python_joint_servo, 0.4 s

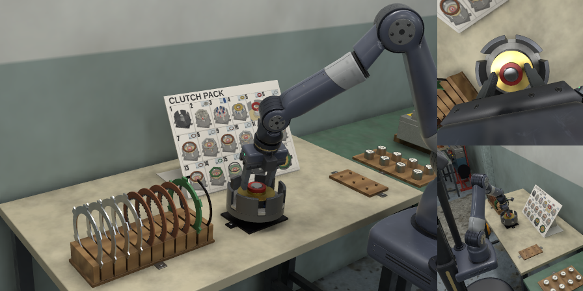R joints -49 36 90 -20 47 73, 416 324 103, 28 -6 -96, -19 -98 0, 60. Torso joints 494. Base. Camera -614 1181 749, 76 -53 -38, -56 -83 5
arm.servo_j([-0.851, 0.634, 1.566, -0.343, 0.823, 1.267])
arm.gripper.move(0.060)
torso.move(0.494)
base.move(0.000, 0.000, 0.000)

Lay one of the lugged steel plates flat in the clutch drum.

arm.servo_j([-0.848, 0.600, 1.551, -0.329, 0.870, 1.241])
